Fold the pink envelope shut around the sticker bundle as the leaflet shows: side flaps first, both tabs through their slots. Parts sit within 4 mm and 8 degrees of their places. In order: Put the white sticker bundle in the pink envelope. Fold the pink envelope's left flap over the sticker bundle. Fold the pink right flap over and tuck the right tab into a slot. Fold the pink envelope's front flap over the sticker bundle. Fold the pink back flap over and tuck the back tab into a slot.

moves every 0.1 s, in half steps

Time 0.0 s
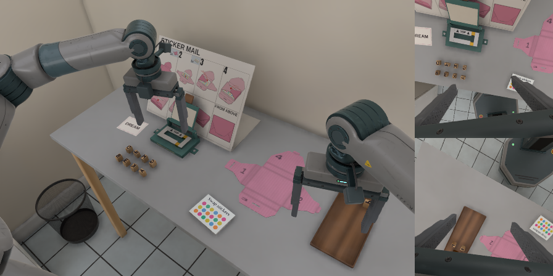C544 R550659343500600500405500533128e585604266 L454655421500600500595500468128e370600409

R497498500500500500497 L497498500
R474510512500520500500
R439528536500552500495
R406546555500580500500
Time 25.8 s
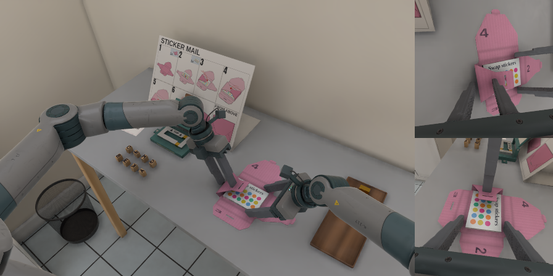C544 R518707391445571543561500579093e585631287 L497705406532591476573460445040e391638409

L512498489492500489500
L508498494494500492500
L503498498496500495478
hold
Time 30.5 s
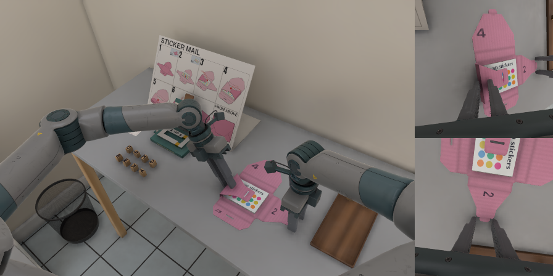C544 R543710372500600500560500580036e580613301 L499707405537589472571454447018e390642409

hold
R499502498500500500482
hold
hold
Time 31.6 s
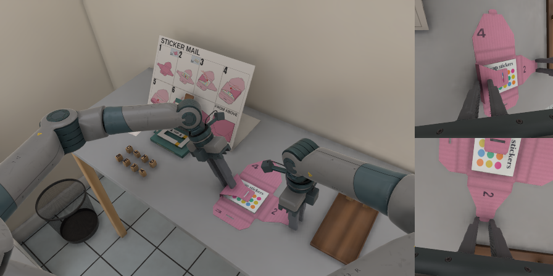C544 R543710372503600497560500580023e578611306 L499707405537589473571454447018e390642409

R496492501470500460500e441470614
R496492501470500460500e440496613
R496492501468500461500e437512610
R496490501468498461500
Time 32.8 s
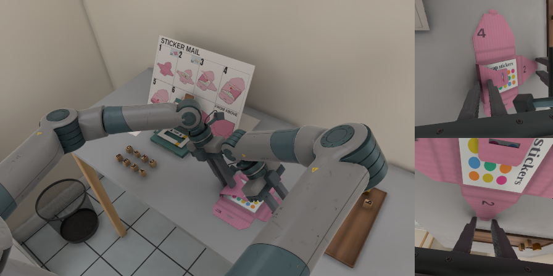C544 R542707372553574459560500580034e552611344 L498707405537589473571454447018e390642409

R500498497502500503500
R504500495511500514500
R507502492523500528500
R510502490530500537500
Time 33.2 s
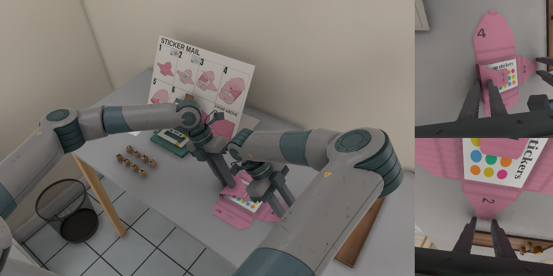C544 R543708372546582465560500580034e556610340 L498707405537589473571454447018e390642409

R512502489534500542500
R510502490535500544500
R508502491535500544500
R508502491535500544500
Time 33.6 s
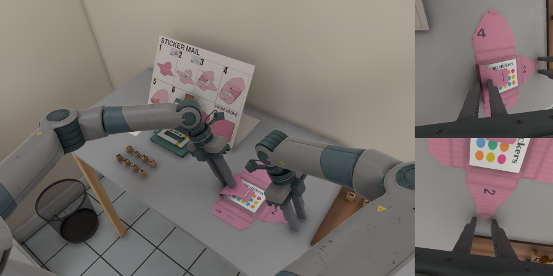C544 R545708370524596482560500580034e571610320 L499707405537589473571454447018e390642409

R507504492534500542500e561522374
R505502494523500530500
R500500497513500518474
hold
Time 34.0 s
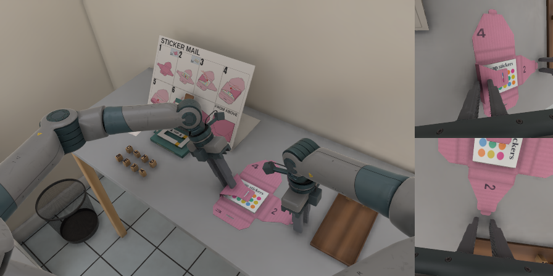C544 R546709369507600495560500580010e579613303 L499707405537589473571454447018e390642409

hold
hold
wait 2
R494500502
R489502506
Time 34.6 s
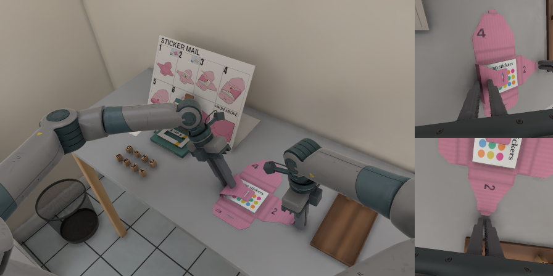C544 R546709369507600495560500580006e580613302 L499707405537589473571454447018e390642409

R488500507
R489498506
R491494504
R492492503
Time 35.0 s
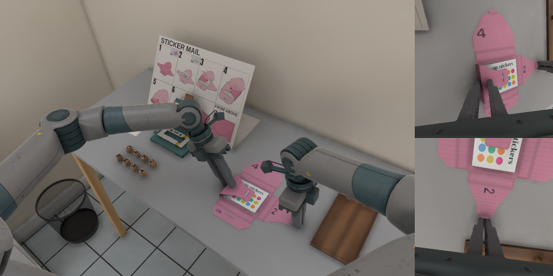C544 R545709371507600495560500580006e579613304 L499707405537589473571454447018e390642409

R492490503
R492490506
R490494507
R489496508
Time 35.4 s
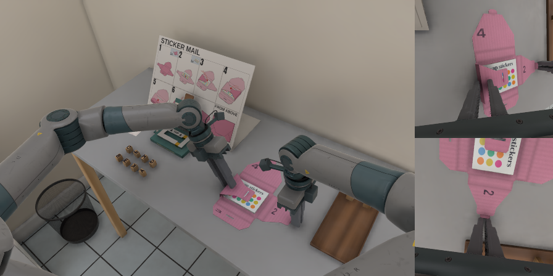C544 R544708371507600495560500580006e579613305 L499707405537589473571454447018e390642409

R486500508
R486502508
R488504507
R489504506
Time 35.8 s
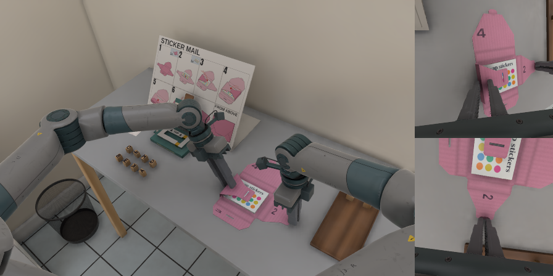C544 R542708373507600495560500580006e578613307 L499707405537589473571454447018e390642409

R491500504506500508500
R492494503511500514500
hold
R497494500506500508532
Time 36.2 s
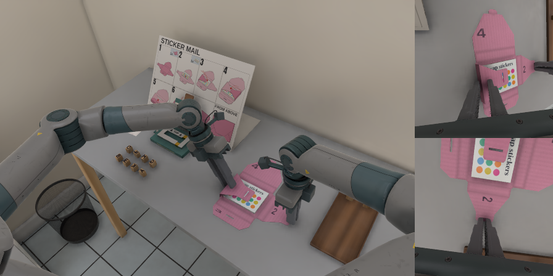C544 R541708374501600499560500580006e579614304 L499707405537589473571454447018e390642409

hold
R496498501
hold
R497498500503500500500
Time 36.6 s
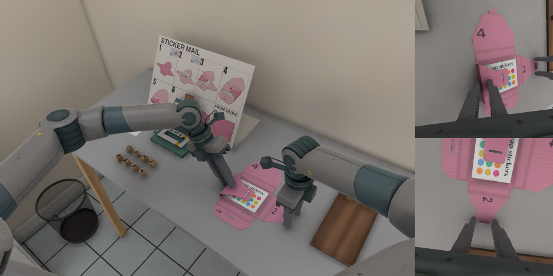C544 R540708374500600500560500580038e580614303 L499707405537589473571454447018e390642409

R496500501511500512500
R494500502518500524500
R494500502525500534500
R492498503530500537500
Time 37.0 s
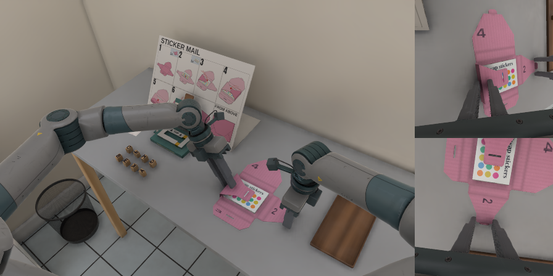C544 R540708374489599508560500580038e583617295 L499707405537589473571454447018e390642409

R492498503530500537500
R492496503529500536500
R495496504522500526500
hold
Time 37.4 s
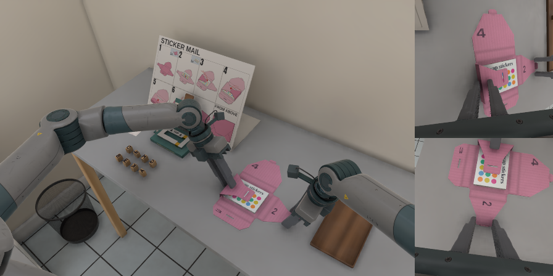C544 R539708375470593523560500580038e586624282 L499707405537589473571454447018e390642409

hold
hold
hold
hold
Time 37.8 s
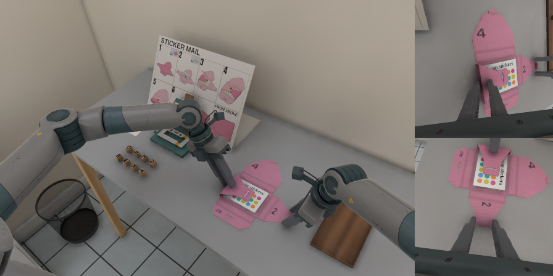C544 R539708375467591525560500580038e586624280 L499707405537589473571454447018e390642409

R497498500500500500482
hold
hold
hold
R497498500498500497496
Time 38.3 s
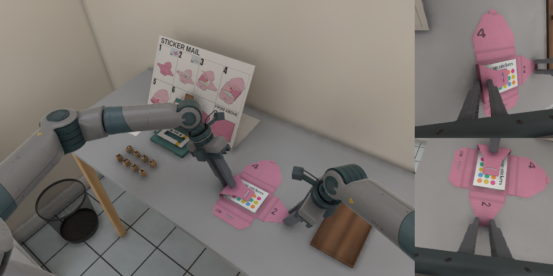C544 R539708375468591525560500580023e586624280 L499707405537589473571454447018e390642409

R497488500490500487500e493474538
R496478501479500476500e488460567
R495468504472500466500
R492464506471500462500
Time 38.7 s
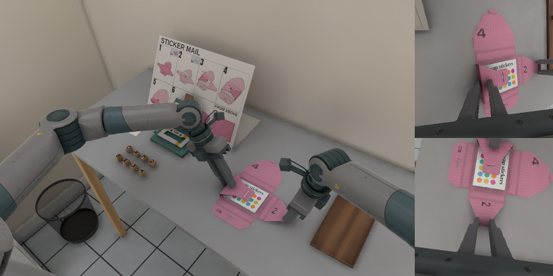C544 R539706375478596516560500580023e585619288 L499707405537589473571454447018e390642409

R489464506470500460500
R488466507470500460500
R486466508470500460500
R484466509470500460500
